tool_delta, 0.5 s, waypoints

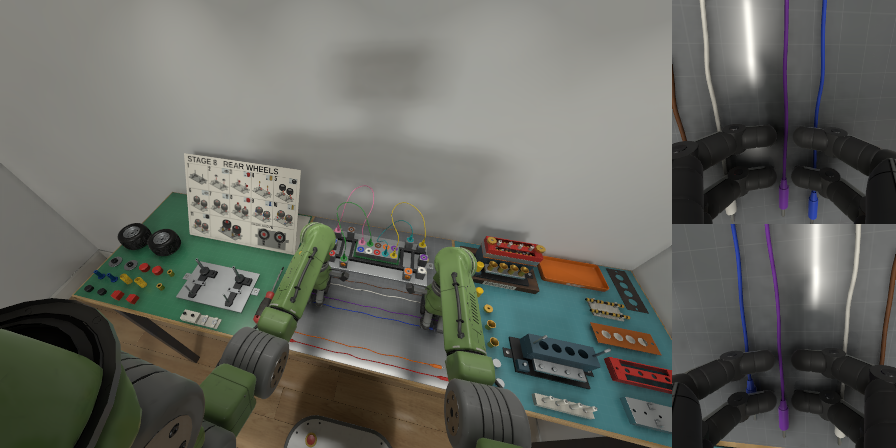R 276 780 312, -3 99 -13, 25 14 96, 12, tips 18 -14 130, 18 13 130, -18 13 130, -18 -14 130. L -56 780 388, -3 99 -14, -26 -14 -96, 12, tips 18 14 130, 18 -14 130, -18 -13 130, -18 14 131. Base. Camera 1630, 0 75 67, 100 0 0

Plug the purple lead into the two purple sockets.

R501500503500500500491t500505500i500496501m500496501r500505500 L500500501500500500491t500495500i500504501m500504501r500495500 B500500500
